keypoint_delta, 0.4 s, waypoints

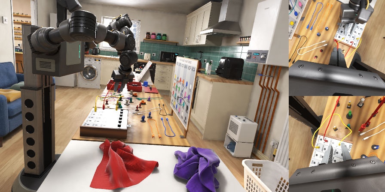R -125 238 1098, -25 87 42, 86 0 51, 27. L -99 110 1220, 10 91 -41, -97 0 -25, 2. Base. Camera 1215, 2 23 97, 100 -10 0

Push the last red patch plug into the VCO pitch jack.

R542490520504498522552498509 L500500500505500501496500499 B500500500
